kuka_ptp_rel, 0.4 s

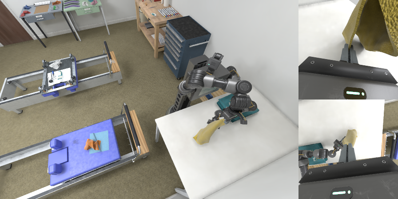R joints 158 17 -130 88 -76 55 -32, 496 -221 1281, 17 2 -99, 0 -100 -2, 2. L joints 66 9 -90 113 -27 -55 -87, 468 -156 886, 50 -70 -51, -81 -59 0, 3. Torso joints 676. Base. Camera 603 -818 2081, -51 20 -84, 39 92 -2

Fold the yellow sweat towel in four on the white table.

R: PTP_REL {A1 0.08, A2 1.40, A3 0.62, A4 0.89, A5 -0.92, A6 -1.13, A7 3.81}
R: GRIP(0.0)
L: PTP_REL {A1 2.11, A2 0.07, A3 1.66, A4 0.79, A5 -7.69, A6 1.88, A7 5.90}
L: GRIP(0.2)
